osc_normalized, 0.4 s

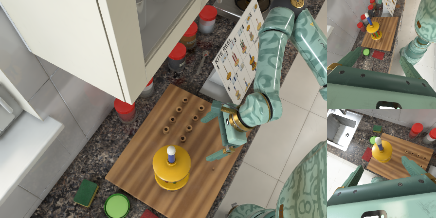R 394 -150 448, 56 12 -82, 21 -98 0, 110. L 403 261 511, 7 -74 -67, -88 27 -39, 110. Camera 441 228 1325, 10 -46 -88, -99 -14 -3

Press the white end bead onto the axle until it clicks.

done
